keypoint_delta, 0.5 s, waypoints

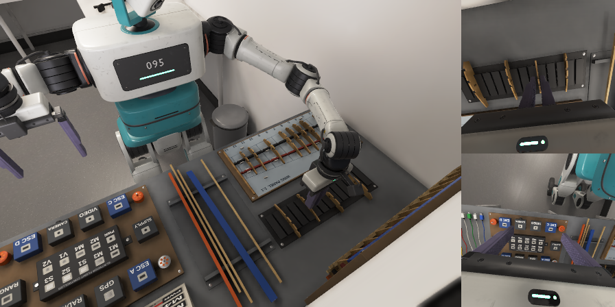R -425 483 374, 0 100 0, 88 0 47, 128. L 251 682 376, 0 100 0, -86 0 -50, 13. Base. Camera 1535, 1 77 64, 100 -1 0

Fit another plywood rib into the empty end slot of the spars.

L500525500501499499501499499 B500500500
